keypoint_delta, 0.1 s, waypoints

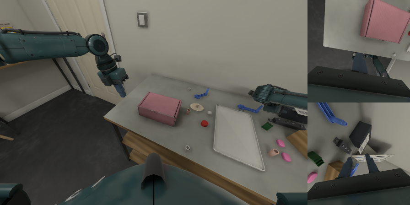R 648 360 356, 89 44 8, 32 -75 58, 40. L -143 296 373, 21 98 0, 89 -20 -42, 0. Base. Head 0 43. Camera 485, 0 68 73, 100 0 0

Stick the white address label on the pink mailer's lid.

R547518519512476473509474471 L501500500502499498494501502 B500500500 E501500
